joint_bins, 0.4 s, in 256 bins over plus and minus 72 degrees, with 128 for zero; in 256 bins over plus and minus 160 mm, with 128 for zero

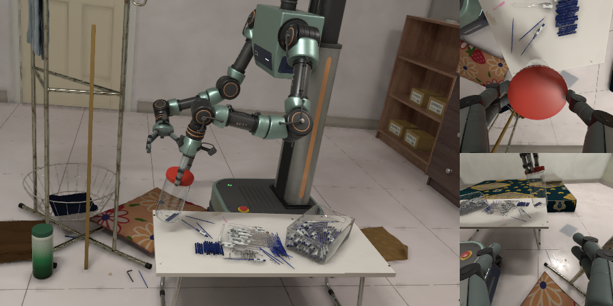R joints 16 -2 58 63 -81 -15, 481 -5 159, 0 90 -44, 100 0 0, 115, tips 0 -67 145, 12 66 146, -12 65 146. L joints 6 35 95 44 -90 -107, 481 387 224, 16 -15 -97, 36 93 -9, 83, tips 0 54 145, 12 -46 147, -12 -47 146. Torso joints 443. Camera 763 1795 862, -28 -89 -35, -96 25 13

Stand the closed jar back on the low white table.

128 128 128 128 128 128 235 128 128 128 128 128 128 128 128 128 137 139 105 128 130 135 139 128 128 128 128 128 128 128 128 128 128
